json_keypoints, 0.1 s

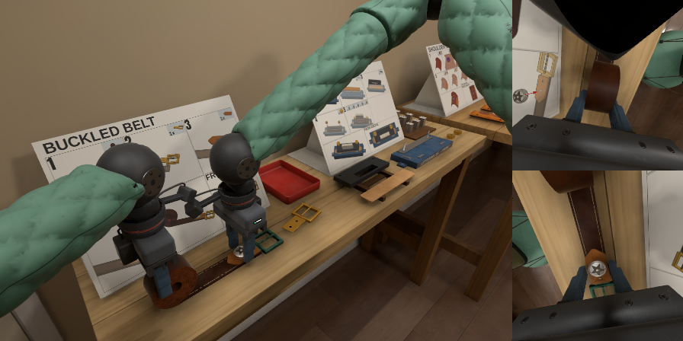R 595 -268 26, 0 0 -100, 95 -33 0, 40. L 654 -108 59, 0 0 -100, -93 36 0, 38. Camera 325 102 470, 46 -74 -50, -86 -51 -2
{"right": {"points": [594.4, -268.2, 145.9, 566.4, -258.2, 25.9, 623.2, -277.8, 26.0]}, "left": {"points": [654.3, -108.7, 179.2, 627.4, -98.0, 59.2, 681.3, -118.7, 59.2]}}

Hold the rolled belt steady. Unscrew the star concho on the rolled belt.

{"right": {"points": [594.2, -268.3, 146.3, 574.4, -245.9, 26.3, 614.6, -290.6, 26.4]}, "left": {"points": [654.3, -108.9, 179.7, 645.0, -104.9, 59.7, 663.7, -112.1, 59.7]}}
